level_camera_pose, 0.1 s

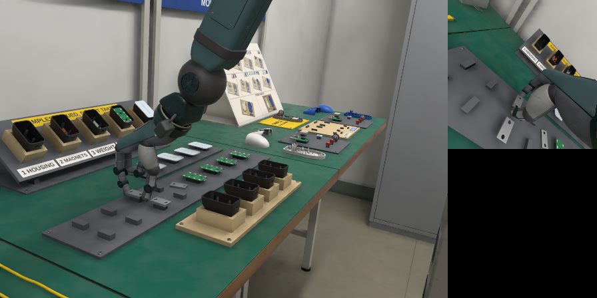R -134 287 691, 0 100 0, -88 0 47, 16, tips 15 25 124, 15 68 125, 6 44 72. Base. Camera 310, 2 28 96, 100 -8 0
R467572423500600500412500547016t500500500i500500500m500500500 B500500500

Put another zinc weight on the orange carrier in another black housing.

R467570423500600500412500547000t501508498i501493498m500500497
